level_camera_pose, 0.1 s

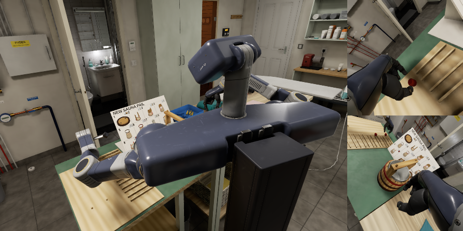R 195 452 976, 0 100 0, -94 0 34, 19, tips 15 23 125, 15 71 126, 7 43 75, -10 40 66, -21 39 60. L -501 710 912, 0 100 0, 45 0 -89, 20, tips 15 -22 124, 15 -71 125, 6 -43 74, -10 -40 66, -22 -39 60. Base. Camera 1645, -2 45 89, 100 4 0
R549613494500600500406500534019t500500500i500500500m500500500r500500500l500500500 L375677478500600500545500411020t500500500i500500500m500500500r500500500l500500500 B500500500

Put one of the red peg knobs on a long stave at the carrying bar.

Rr500500499 L374682478500600500544500410020
